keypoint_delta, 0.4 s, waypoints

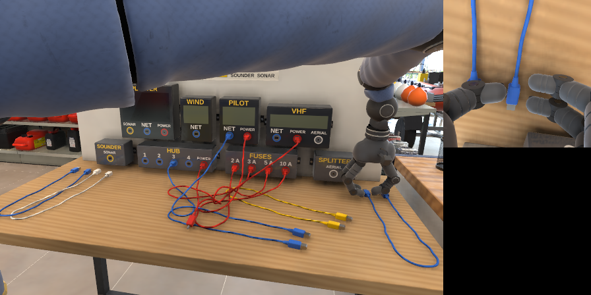R 431 401 886, 1 100 10, -100 0 8, 24, tips 0 -24 159, 15 22 160, -15 22 160. Base. Camera 413, 0 28 96, 100 0 0

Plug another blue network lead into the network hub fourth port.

R488503502496500501505500500t500500499i500500500m500500500 B500500500
